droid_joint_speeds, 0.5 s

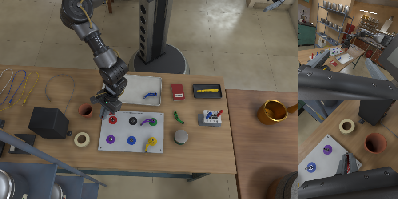R joints 87 75 -121 87 -57 -29 -2, 410 -710 74, 10 -49 -87, -97 -26 3, 8. L joints 53 43 -43 115 -41 27 -102, 464 67 392, -8 -99 -7, -99 7 13, 110. Torso joints 798. Camera 802 -781 987, -33 29 -90, 59 81 4

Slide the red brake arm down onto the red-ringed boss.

[-0.07, -0.04, -0.01, -0.13, 0.14, 0.06, -0.12, 1.00, 0.00, 0.00, 0.00, 0.00, 0.00, 0.00, 0.00, 0.00, 0.000]
